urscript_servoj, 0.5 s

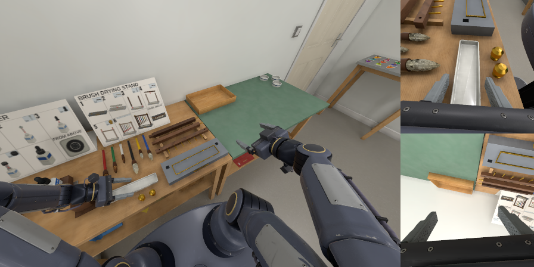R joints 46 -44 -12 140 51 43 67, 277 -360 1103, 88 -5 -48, -11 95 -29, 110. L joints 6 34 -25 116 50 62 26, 377 175 878, 3 -80 -60, -100 -4 0, 64. Torso joints 491. Base. Camera 43 -32 1503, 60 -27 -75, -41 -91 0
servoj([0.7953, -0.7639, -0.2165, 2.4421, 0.8845, 0.7477, 1.1703]) # right
rq_move(0) # right
servoj([0.1118, 0.5956, -0.4299, 2.0216, 0.8806, 1.0811, 0.4611]) # left
rq_move(106) # left
set_torso([0.491])
set_base([0.000, 0.000, 0.0000])

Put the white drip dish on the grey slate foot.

servoj([0.1145, 0.6122, -0.4207, 2.0254, 0.8965, 1.0647, 0.4478]) # left
rq_move(199) # left
set_base([0.000, 0.000, -0.0004])
